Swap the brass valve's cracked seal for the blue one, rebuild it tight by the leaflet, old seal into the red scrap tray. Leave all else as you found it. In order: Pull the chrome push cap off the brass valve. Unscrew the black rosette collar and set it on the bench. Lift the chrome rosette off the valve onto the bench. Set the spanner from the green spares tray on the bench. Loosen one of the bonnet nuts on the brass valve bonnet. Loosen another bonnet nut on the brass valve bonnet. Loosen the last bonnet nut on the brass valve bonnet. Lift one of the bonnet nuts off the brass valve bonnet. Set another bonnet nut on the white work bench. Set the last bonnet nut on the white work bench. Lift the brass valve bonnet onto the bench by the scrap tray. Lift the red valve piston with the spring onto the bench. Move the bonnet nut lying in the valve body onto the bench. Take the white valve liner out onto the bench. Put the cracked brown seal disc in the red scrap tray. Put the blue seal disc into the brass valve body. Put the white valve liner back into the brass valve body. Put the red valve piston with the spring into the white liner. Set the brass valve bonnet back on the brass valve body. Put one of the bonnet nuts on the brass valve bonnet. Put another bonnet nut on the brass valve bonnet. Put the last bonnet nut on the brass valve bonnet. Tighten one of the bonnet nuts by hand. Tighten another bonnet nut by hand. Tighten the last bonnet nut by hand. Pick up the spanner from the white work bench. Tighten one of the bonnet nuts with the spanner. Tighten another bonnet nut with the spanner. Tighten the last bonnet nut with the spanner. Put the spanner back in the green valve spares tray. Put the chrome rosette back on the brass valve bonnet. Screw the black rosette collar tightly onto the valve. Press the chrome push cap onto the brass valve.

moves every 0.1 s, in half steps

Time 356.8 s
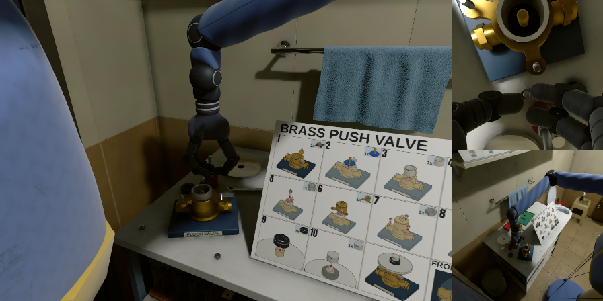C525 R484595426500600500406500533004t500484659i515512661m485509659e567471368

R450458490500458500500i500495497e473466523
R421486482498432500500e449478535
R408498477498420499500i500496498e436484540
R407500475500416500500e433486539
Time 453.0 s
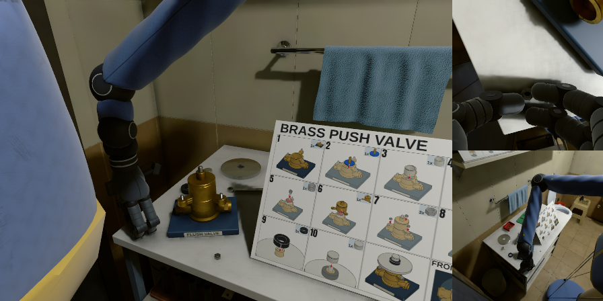C525 R438617394500600500567500426003t500485659i515513661m485508659e525466387

R498496499
R498494499
R498490500
R498486500
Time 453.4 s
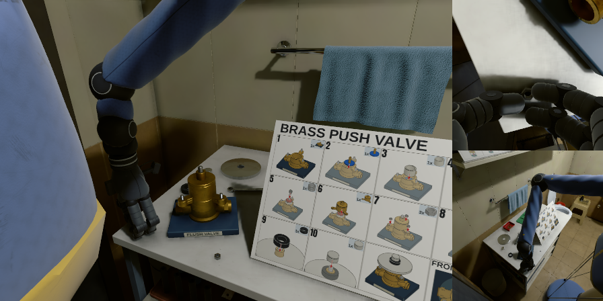C525 R438616394500600500567500426003t500485659i515514661m485508659e525465387

R498482499
R498478499
R498478500
R498480500
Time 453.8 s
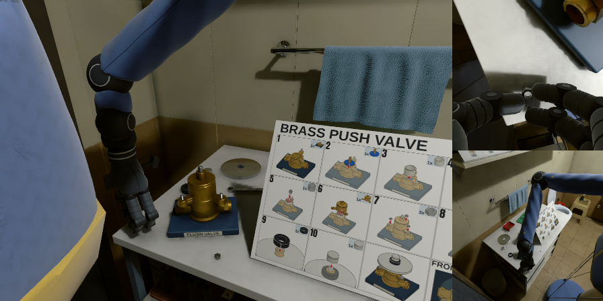C525 R438612394500600500567500426003t500485659i515514661m485508659e526463387

R498488499
hold
hold
R504482499500502500500
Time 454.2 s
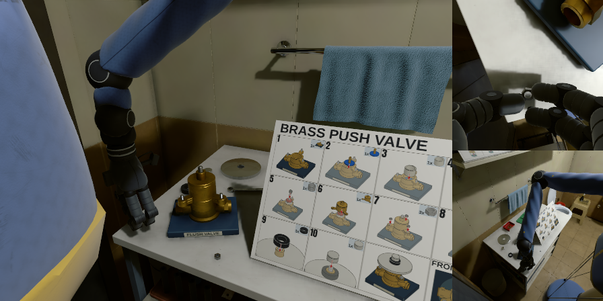C525 R438611394500600500567500426003t500485659i515514661m485508659e526462387

R512462499500504500500
R525434500500508500500
R537414501500510498500
R560422502498512499500e563436480
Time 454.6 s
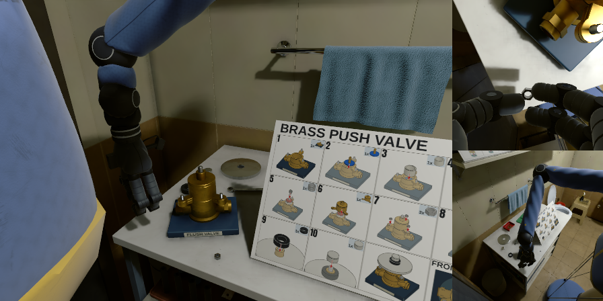C525 R444598394500600501563500422003t500485659i515514661m485508659e534452386

R577446502498512500500e577448471
R583474502500510500500
R575492502500508500500
R552498502498506499500
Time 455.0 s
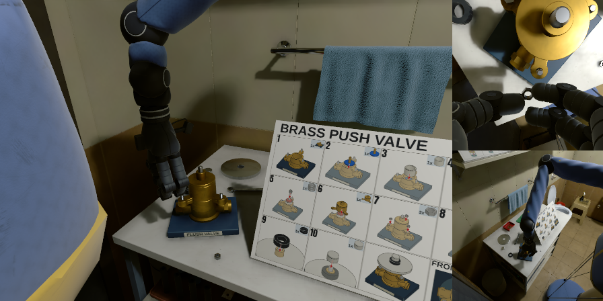C525 R461591395500600501556501417003t500485659i515514661m485508659e550444379

R531498501
R513498501500502498500
R502498500
hold
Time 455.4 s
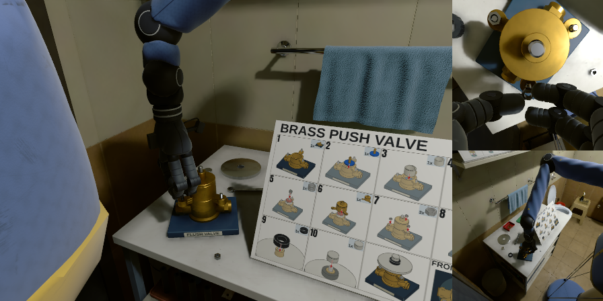C525 R466591395500600500555500416003t500485659i515514661m485508659e553444377

R500498498
hold
hold
R498502499
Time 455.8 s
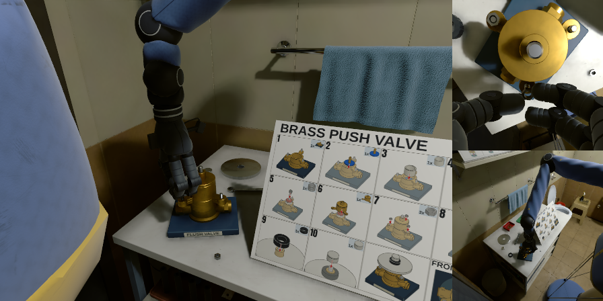C525 R466591395500600500555500416003t500485659i515514661m485508659e553444377

R498506500501500498500i500494497
R498508500
R498506500501500498500
R498506499
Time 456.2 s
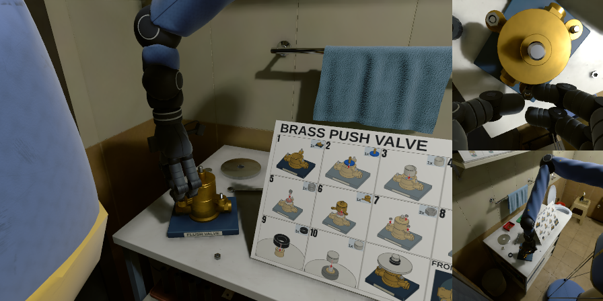C525 R466593395502600500555500416003t500485659i515513661m485508659e552445378

R497504497
R495504497
hold
R496502499
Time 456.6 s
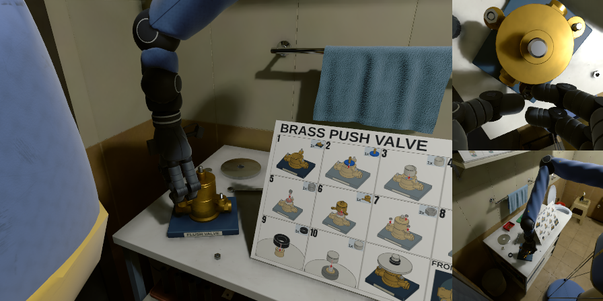C525 R466594395502600501555500416003t500485659i515513661m485508659e551446378

R498502499
hold
R498502499
R498502500
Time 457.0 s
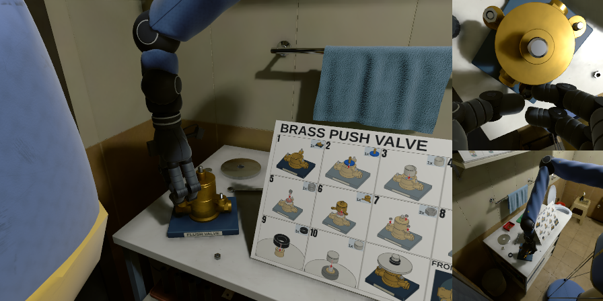C525 R466595395502600501555500416003t500485659i515513661m485508659e551447378

R498502500
hold
hold
R498500500500510500500
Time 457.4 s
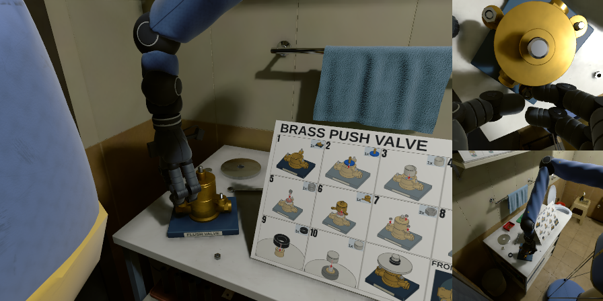C525 R466596395502600501555500416003t500485659i515513661m485508659e551447378

R496500501500522500500
R496500501500532500500e506508499
R496500501500538500500
R496500501500540500500
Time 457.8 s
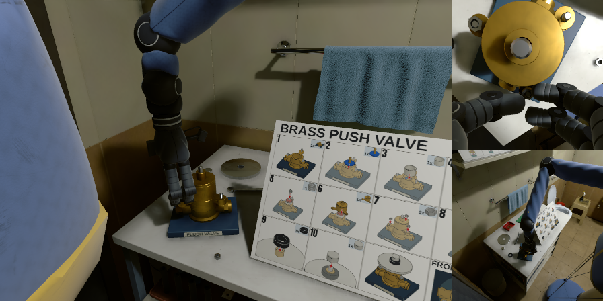C525 R466596395502600500535500406003t500485659i515513661m485508659e552449378

R496500501500540498500
R496500501500542498500
R496500501502540500500
R496500501502534500500
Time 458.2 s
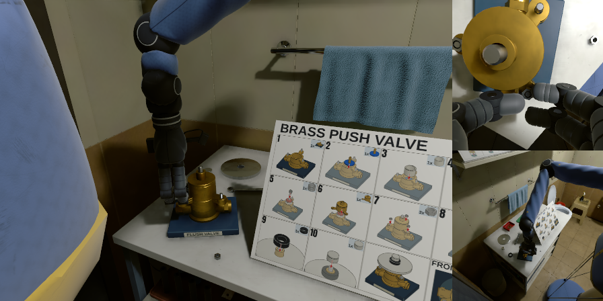C525 R465596396502600500505500400003t500485659i515513661m485508659e554453377

R496500501500526500500t500502499i500495498
R498500499500514500500t500501500i500498499
R498500499t500499500i500501500m500501500
Rt500498500i500503500m500503500
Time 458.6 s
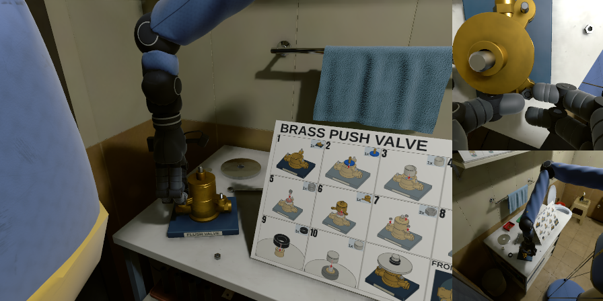C525 R465596396502600500492500400003t500485659i515513661m485508659e554454377

R498498499500500500500t500496500i500504500m500504500
R498498499t500495500i500505500m500505500
Rt500494500i500506500m500510501
hold
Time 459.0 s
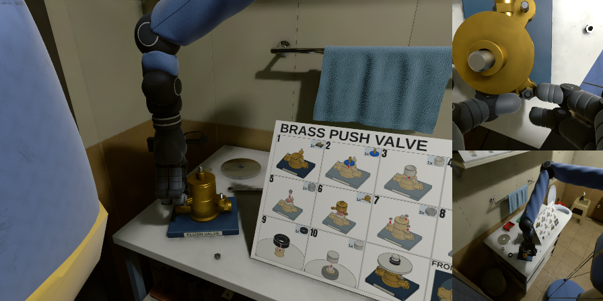C525 R465596396502600500492500400014t500480659i515519661m485514659e555454376

hold
hold
Ri500500499m500501500
hold
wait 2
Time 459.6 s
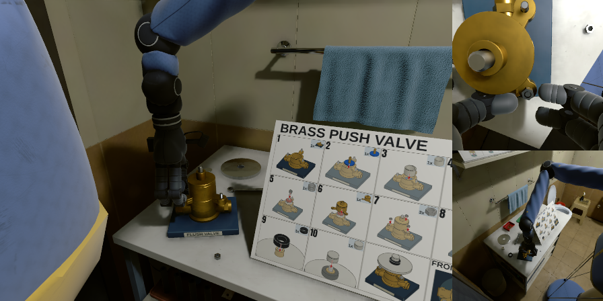C525 R465596396502600500492500400021t500477659i515521660m485520660e555454376

R499478496500498500500
R502458491500494500500e511468495
R508454484500484500500e517458494
R516458473500476500500
